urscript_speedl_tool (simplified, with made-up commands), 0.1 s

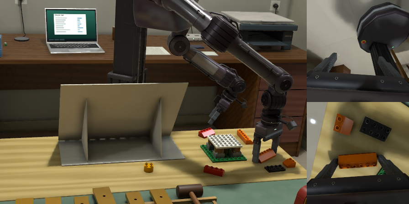R 443 717 1489, 0 100 -1, -72 0 -70, 109. L 335 829 2085, -50 87 -1, -17 -10 -98, 110. Base. Camera 1472, 2 34 94, 100 -6 0

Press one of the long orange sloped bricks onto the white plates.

right: speedl(in_tool([0.000, 0.000, 0.000, 0.00, 0.00, 0.00]), a=5)
right: rq_move(96)
left: speedl(in_tool([0.000, 0.000, 0.000, 0.00, 0.00, 0.00]), a=5)
left: rq_move(0)
set_base([0.000, 0.000, 0.00])
